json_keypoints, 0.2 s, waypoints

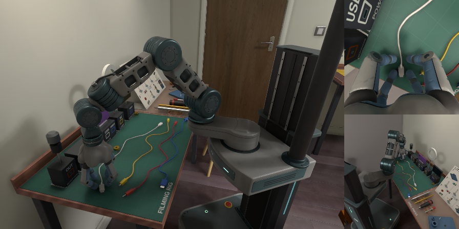R 610 -13 827, 0 -3 -100, -70 71 -2, 42, tips 0 -30 158, 31 0 157, 0 31 157, -30 0 157. Base. Camera 551 588 1361, -29 -84 -46, -95 32 0
{"arm": {"points": [609.6, -9.4, 946.7, 631.7, -34.6, 827.4, 588.2, 9.2, 826.1], "thumb": [0.0, -30.2, 157.5], "index": [30.6, 0.0, 157.4], "middle": [0.0, 30.6, 157.4], "ring": [-30.2, 0.0, 157.4]}, "base": [0.0, 0.0, 0.000]}

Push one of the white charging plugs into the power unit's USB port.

{"arm": {"points": [609.6, -9.6, 939.1, 631.8, -34.7, 819.8, 588.4, 9.2, 818.5], "thumb": [0.0, -30.2, 157.6], "index": [30.7, 0.0, 157.3], "middle": [0.0, 31.0, 157.5], "ring": [-31.0, 0.0, 157.5]}}
